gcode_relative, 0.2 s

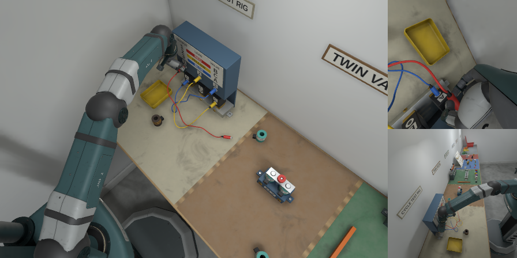R 710 325 1010, 33 -47 -82, 3 88 -48, 1, tips 18 34 106, 19 57 106, 6 45 63. Camera 322 -241 1803, 26 37 -89, 72 -69 -8

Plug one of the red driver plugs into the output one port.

G91 G1 X2.8 Y-0.2 Z0.4 A1.0 B-3.2 C1.5 S0.0
M100 (thumb) 0.9 3.9 -2.9
M100 (index) 1.6 -3.3 -3.7
